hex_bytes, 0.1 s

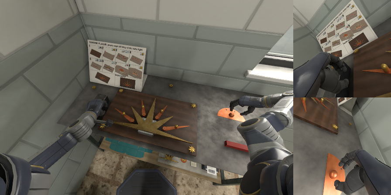R 542 624 370, 0 100 0, -76 0 65, 39, tips 15 20 124, 24 74 126, 6 74 125, -10 40 66, -21 40 59. L -246 589 366, -2 92 40, 0 40 -92, 19, tips 15 -30 125, 24 -64 125, 6 -64 125, -10 -40 66, -22 -39 60. Base. Head 0 53. Camera 683, 0 80 60, 100 0 0

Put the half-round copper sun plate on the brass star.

7FB8078068008008009928008008008008008008008008008008008008008008008017FA80A800800800CD2800800800800800800800800800800800800800800800800800800800800
